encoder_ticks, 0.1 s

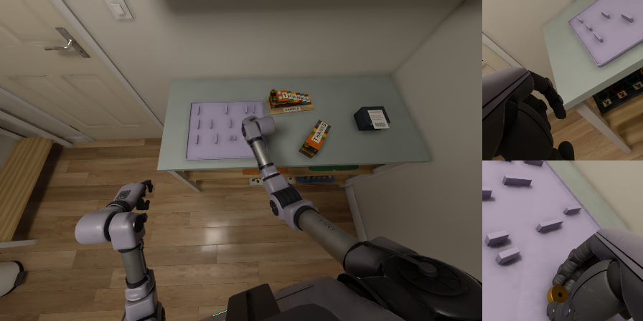R joints 28 -7 65 -1 -57 -9, 641 -186 21, 0 0 -100, 98 18 0, 18, tips 15 30 124, 22 63 125, 5 62 125, -12 42 56, -28 39 51. L joints -7 17 133 17 -87 4, 410 299 147, 0 0 -100, -99 15 0, 15, tips 15 -25 109, 23 -67 109, 5 -43 74, -11 -40 66, -27 -38 59. Torso joints 557. Base. Head -17 69. Camera 213 -16 784, 35 -11 -93, -29 -96 0
2368,1963,2790,2034,1401,1946,18,15,30,124,22,63,125,5,62,125,-12,42,56,-28,39,51,1968,2242,3564,2246,1054,2098,15,15,-25,109,23,-67,109,5,-43,74,-11,-40,66,-27,-38,59,557,0,0,2048,1853,2831

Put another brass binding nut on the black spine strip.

2368,1962,2809,2033,1382,1946,3,16,38,122,22,59,124,5,58,124,-11,41,56,-27,40,51,1968,2241,3564,2246,1054,2098,15,15,-25,109,23,-67,109,5,-43,74,-11,-40,66,-27,-37,59,557,0,0,2048,1855,2831
